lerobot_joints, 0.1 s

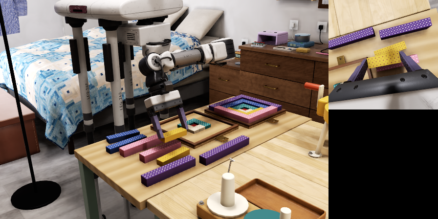R joints -6 105 85 106 102 90 -90, 658 -376 941, 46 -9 -88, -19 -98 0, 88. Torso joints 551. Camera 1337 -1129 1391, -64 68 -35, 74 68 -4
{"j1.pos": -6.5, "j2.pos": 105.0, "j3.pos": 85.2, "j4.pos": 106.4, "j5.pos": 102.0, "j6.pos": 90.0, "j7.pos": -89.7, "grip.pos": 80, "t1.pos": 550.6}

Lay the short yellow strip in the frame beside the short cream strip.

{"j1.pos": -14.9, "j2.pos": 105.1, "j3.pos": 83.3, "j4.pos": 114.2, "j5.pos": 101.3, "j6.pos": 90.1, "j7.pos": -90.9, "grip.pos": 71, "t1.pos": 550.6}
